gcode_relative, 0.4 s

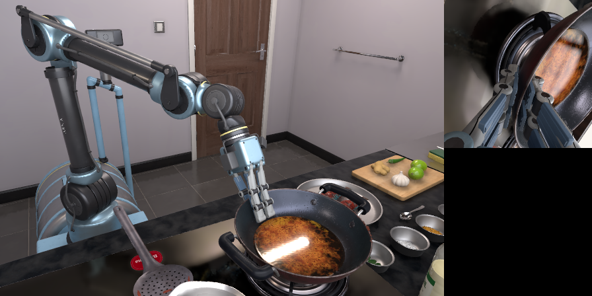R 804 300 179, 54 8 -84, 83 12 55, 8. Camera 1246 -51 582, -79 45 -42, 49 87 2

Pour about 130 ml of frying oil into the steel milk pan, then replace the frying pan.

G91 G1 X1.0 Y-3.6 Z25.3 A0.4 B-3.0 C-0.1 S0.0
